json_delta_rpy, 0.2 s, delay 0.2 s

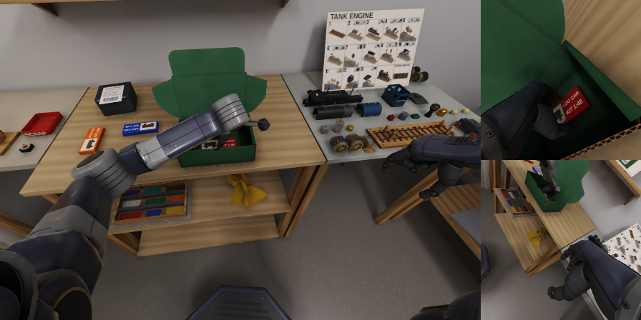R 368 -333 960, 0 1 -100, 77 64 0, 44, tips 15 6 124, 15 87 125, 6 43 74, -10 40 66, -21 39 60. L 571 109 838, -5 26 -96, -98 -19 0, 29, tips 15 -16 124, 15 -75 125, 6 -45 63, -10 -42 56, -22 -42 51. Base. Camera 110 3 1312, 64 4 -77, 6 -100 0

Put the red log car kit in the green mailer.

{"left": {"grip": 0.38, "thumb": {"thumb_x": -0.1, "thumb_y": 3.9, "thumb_z": 0.1}, "index": {"index_x": -0.5, "index_y": -4.2, "index_z": 0.1}}}
